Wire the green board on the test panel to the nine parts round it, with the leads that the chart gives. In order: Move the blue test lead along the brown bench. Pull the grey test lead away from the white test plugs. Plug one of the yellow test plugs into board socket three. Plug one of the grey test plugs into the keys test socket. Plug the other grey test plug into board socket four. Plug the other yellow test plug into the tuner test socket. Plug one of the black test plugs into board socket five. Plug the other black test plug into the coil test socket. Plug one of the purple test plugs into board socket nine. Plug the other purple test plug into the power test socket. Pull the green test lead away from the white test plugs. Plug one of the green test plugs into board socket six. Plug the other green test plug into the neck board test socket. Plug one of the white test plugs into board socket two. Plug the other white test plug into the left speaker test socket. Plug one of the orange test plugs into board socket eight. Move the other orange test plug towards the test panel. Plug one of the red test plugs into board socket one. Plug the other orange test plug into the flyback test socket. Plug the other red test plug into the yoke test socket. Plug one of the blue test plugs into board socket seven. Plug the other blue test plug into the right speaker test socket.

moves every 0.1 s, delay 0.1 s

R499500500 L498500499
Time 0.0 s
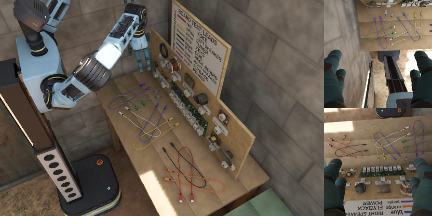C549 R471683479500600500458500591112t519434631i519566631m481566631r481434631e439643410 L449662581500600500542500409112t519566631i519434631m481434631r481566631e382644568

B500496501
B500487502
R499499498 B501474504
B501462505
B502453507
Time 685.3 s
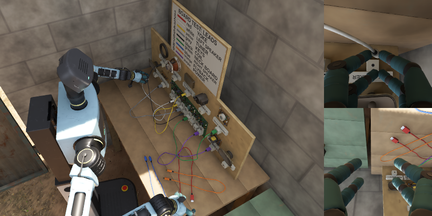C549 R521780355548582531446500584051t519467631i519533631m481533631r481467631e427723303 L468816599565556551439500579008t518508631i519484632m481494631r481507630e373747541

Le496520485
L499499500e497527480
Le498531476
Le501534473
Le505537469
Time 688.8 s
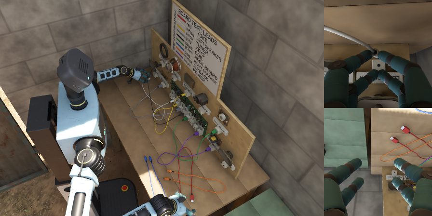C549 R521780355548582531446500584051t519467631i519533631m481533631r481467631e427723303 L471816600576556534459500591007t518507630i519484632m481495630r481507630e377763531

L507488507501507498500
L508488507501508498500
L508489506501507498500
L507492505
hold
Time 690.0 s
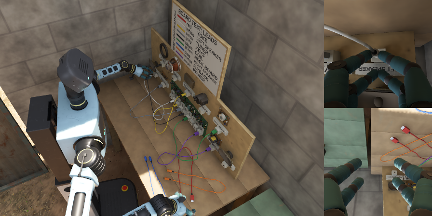C549 R521780355548582531446500584051t519467631i519533631m481533631r481467631e427723303 L475811603580554527469499595007t518507630i519484632m481495630r481507630e381763533

L500500500
L501501500
L502501500
L502500500
hold
L501499501
hold
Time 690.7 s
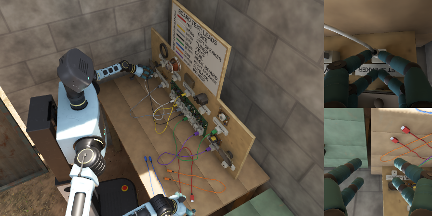C549 R521780355548582531446500584051t519467631i519533631m481533631r481467631e427723303 L476811603580554527469499595007t518507630i519484632m481495630r481507630e382763533

hold
hold
hold
hold
hold
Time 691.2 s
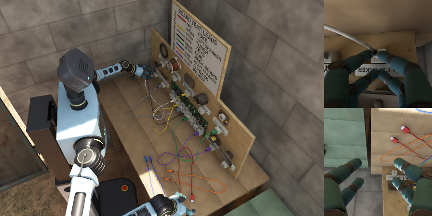C549 R521780355548582531446500584051t519467631i519533631m481533631r481467631e427723303 L476811603580554527469499595005t518506630i519485631m481495630r481507630e382763534

Lt500498499i500507497m500508496
Lt500497499i500508496m500510495r500490495
Lt500496498i500510495m500512494r500489494
Lt500494498i500512495m500514493r500486493
Lt500493497i500513494m500516492r500484492
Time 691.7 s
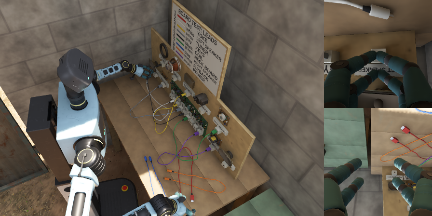C549 R521780355548582531446500584051t519467631i519533631m481533631r481467631e427723303 L476811603580554527469499595000t518503629i519491629m481495630r481506630e382763534

Lt500492496i500514493m500517490r500484491
L500500500t500498499i500505498m500508496r500493497
Lt500502501i500499500m500502499r500498499
Lm500501499r500499499
hold
L497499499500499500500t500503500i500499500m500499499r500500499
L494498497500497501500t500511502i500492501m500491501r500509501
L489498493499492502500t500519501i500486501m500482501r500517501
L483497489498488504500t500518501i500485501m500481501r500518501
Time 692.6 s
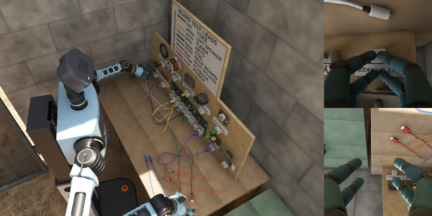C549 R521780355548582531446500584051t519467631i519533631m481533631r481467631e427723303 L476811604580554527468500595001t518506630i519489630m481493630r481508630e382763534

L482496486497483505500
L483496485497480505500e481505482
L487496486496477506500
L491497490495475507500m500499500r500501500
L493497493494474507500r500499500
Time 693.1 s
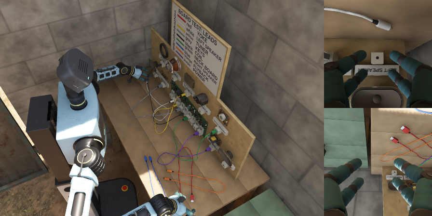C549 R520780355548582531446500584051t519467631i519533631m481533631r481467631e427723303 L470810599568560541449500586036t518526631i519474631m481474631r481526631e374762529

L494498495494474507500m500501500r500499500
L495499494493474507500
L496500494492474507500
L496500493491474507500
L496500493491474506500i500501500
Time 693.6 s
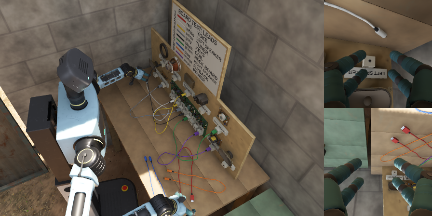C549 R521780355548582531446500584051t519467631i519533631m481533631r481467631e427723303 L467810596546570555423500564037t518526631i519473631m481474631r481526631e380772521

L496500494491476505500
L496500494491478504500
L496500495493482503500
L497500496494486503500
hold
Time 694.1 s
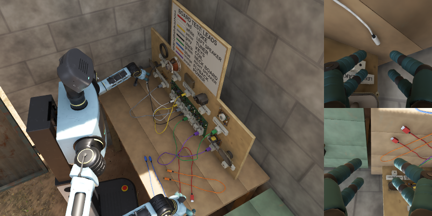C549 R521780355548582531446500584051t519467631i519533631m481533631r481467631e427723303 L465810594523579557407501537036t518526631i519474631m481474631r481526631e390776519

L499500499498495501500
hold
hold
hold
Lt500499500i500501500m500501500r500499500
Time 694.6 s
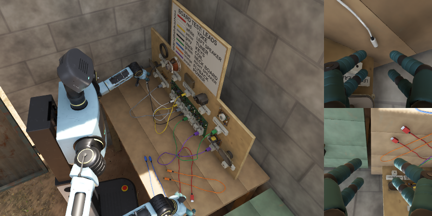C549 R521780355548582531446500584051t519467631i519533631m481533631r481467631e427723303 L465810594517581556404500529036t518526631i519474631m481474631r481526631e393777519

L499501500501499499500t500495500i500504500m500505500r500495500
L498503501503498499500
L498506502507496498500t500495500i500504500m500505500r500495500
L498509503511493498500t500499500i500501500m500501500r500499500
L498512505515490497500t500493498i500510497m500510497r500490497
L499515505517488496500t500498500i500503500m500502500r500498500
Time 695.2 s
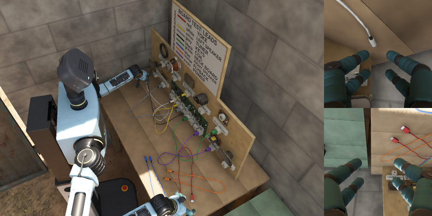C549 R521780355548582531446500584051t519467631i519533631m481533631r481467631e427723303 L464812595516576563403500524026t518521631i519478631m481479631r481521631e393778517

L503517508519488496500t500494498i500509497m500509497r500491497
L507519509519488497500t500502501i500498501m500497501r500503501
L511519511518490498500m500497501
L514519511515491498500i500496502
L513518510511494499500
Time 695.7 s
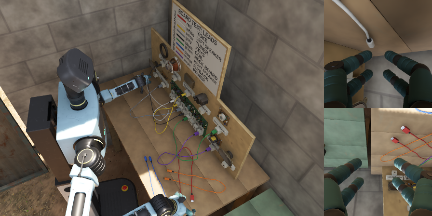C549 R521780355548582531446500584051t519467631i519533631m481533631r481467631e427723303 L466819599507558581400500508020t518518631i519482630m481482630r481518630e398781512

L510516508507496499500
L506512505
L502508503
hold
hold
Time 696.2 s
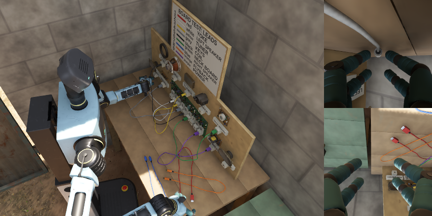C549 R521780355548582531446500584051t519467631i519533631m481533631r481467631e427723303 L469824602503552586400500504022t518519631i519481631m481481631r481519631e406781512

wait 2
L499502501t500495500i500505500m500504500r500496500
L499503503
Lt500495500i500505500m500504500
Lt500495500i500505500m500504500r500496500
Lt500495500i500505500m500504500r500496500
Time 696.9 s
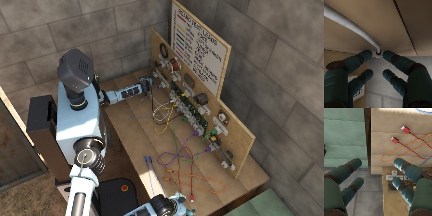C549 R521780354548582531446500584051t519467631i519533631m481533631r481467631e427723303 L470824602504551586400501504015t518514631i519483631m481484631r481516631e406781512

Lt500495500i500506500m500504500r500496500
L498503502500500501500m500504500r500496500
Lt500500499i500501499m500504500r500496500
Lt500501499m500504500r500496500
Lm500504500r500496500
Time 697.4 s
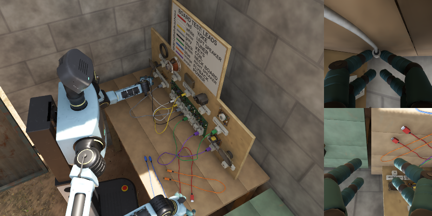C549 R521780354548582531446500584051t519467631i519533631m481533631r481467631e427723303 L470824602504551586400501504010t518511632i519484632m481490631r481510631e406781512

Lm500504500r500496500
Li500501500m500504500r500496500
Lt500497499i500505498m500504498r500497498
Lt500494498i500509497m500508496r500493496
Li500510497
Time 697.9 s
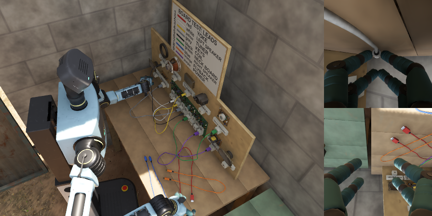C549 R521780354548582531446500584051t519467631i519533631m481533631r481467631e427723303 L470824602504551586400501504011t518511631i519484631m481493631r481507631e406781512

hold
hold
Lt500493497i500515494m500512494r500488494
Lt500489495i500522490m500519489r500481490
Lt500488494i500523489m500520488r500480489
hold
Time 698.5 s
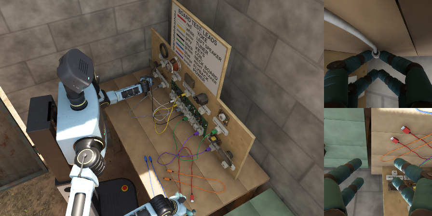C549 R521780354548582531446500584051t519467631i519533631m481533631r481467631e427723303 L470824602504551586400501504007t518509630i519485630m481495630r481506630e406781512

Li500522490m500519489
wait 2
L498501501
L498499501500501500500
L498496501500503500500
L498492501500506500500
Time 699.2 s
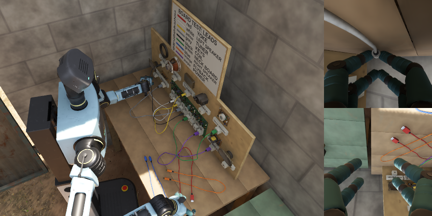C549 R521780354548582531446500584051t519467631i519533631m481533631r481467631e427723303 L470824602504551586400500504006t518508630i519486630m481495630r481506630e406781512

L498489500500510500500t501491496i500519492m500516491r500484491
L498487499499514500500t501495498i500512495m500510495r500490495
L497489498499518500500t500496499i500510497m500508497r500492497
L497490498499521500500
L497491498499523501500t500494498i500512496m500510495r500490495
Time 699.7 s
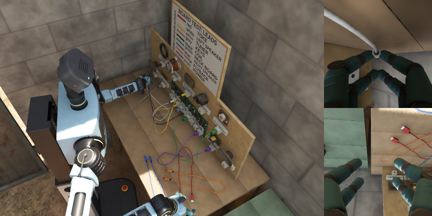C549 R521780355548582531446500584051t519467631i519533631m481533631r481467631e427723303 L469821602517552584402500520008t519510630i519486630m481494630r481506630e398780513

L497492498499524500500t500492496i500514494m500513493r500487493
L498493498499525500500t500490495i500516493m500515492r500485492
L498493497499525500500t500489495i500518492m500517491r500483491
L498493497499525500500t500488494i500520490m500519489r500481489
L497493497499525500500t500488494i500521489
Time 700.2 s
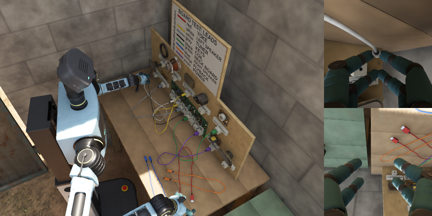C549 R521780355548582531446500584051t519467631i519533631m481533631r481467631e427723303 L469818601542553573413500550007t519509630i519486631m481495630r481506630e384774520

L498493497499523500500
L498494497499520500500r500481489
L499495498499516501500
L499497499499511501500
L499498499500507500500t500492497i500515494m500513493r500487493
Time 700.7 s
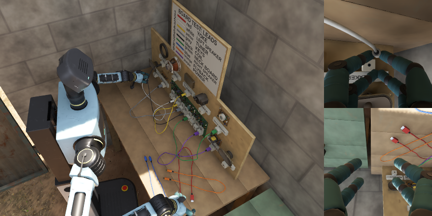C549 R520780355548582531446500584051t519467631i519533631m481533631r481467631e427723303 L469816600560554559430500572006t519509630i519487630m481495630r481506630e374761531

Lt500496499i500509497m500508496r500492497
hold
hold
hold
hold
hold
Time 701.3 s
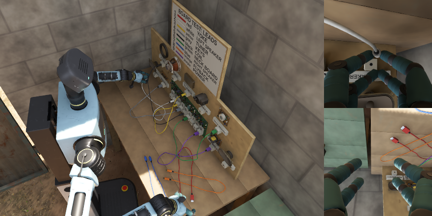C549 R521780355548582531446500584051t519467631i519533631m481533631r481467631e427723303 L469815599563554556433500575008t519510630i519486631m481494630r481506631e373757533

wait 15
Li501510496
Le501509493
Li501510496e502519484
Li501510496e505528476
L499499500i501510496e509533470
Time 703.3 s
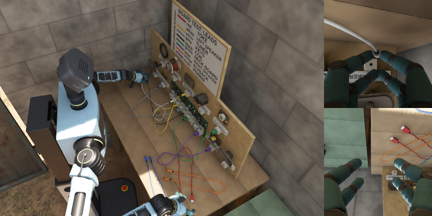C549 R521780355548582531446500584051t519467631i519533631m481533631r481467631e427723303 L469815599563554556433500575008t519510630i519486631m481494630r481506631e373759532

L500499500500500500500i501510496e514535466
Li501510496e519536464
Li501510496e525535461
Li502510496e524529467
Li502510496
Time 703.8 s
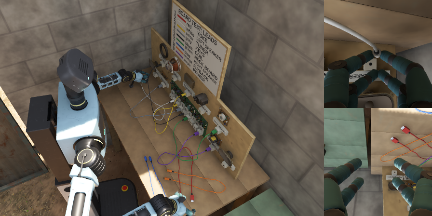C549 R521780355548582531446500584051t519467631i519533631m481533631r481467631e427723303 L469815600563554556433500575008t519510630i519486631m481494630r481506631e378772519

Li502510496
Li502510496
Li502510496
Li502510496
Li502510496
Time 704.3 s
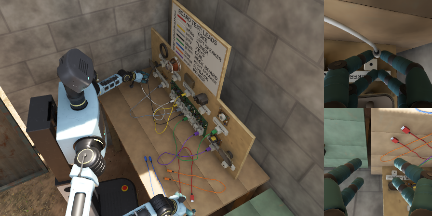C549 R521780355548582531446500584051t519467631i519533631m481533631r481467631e427723303 L469815599563554556433500575008t519510630i519486631m481494630r481506631e382777514

Li502510496
Li502510496
Li502510496
Li502509496
L499500500500501500500i502509496
L500500501500504500500i502509496
L502500502501508499500i502509496
L505500503501512499500i502509497
